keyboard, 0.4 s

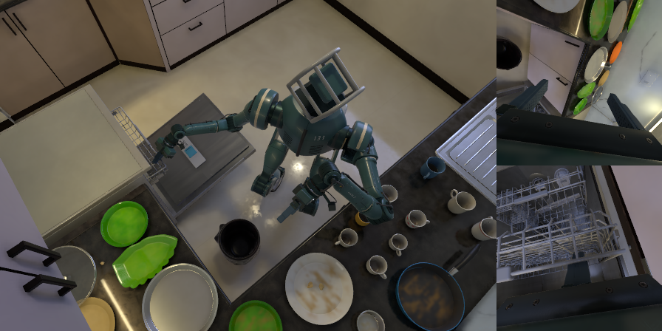R -487 1508 746, -64 59 -49, 61 0 -79, 0. L 134 1087 329, -61 64 -47, -44 -77 -47, 110. Base. Camera 2158, 0 90 43, 100 0 0

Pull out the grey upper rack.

R> d74 f2 w58 i5 l7
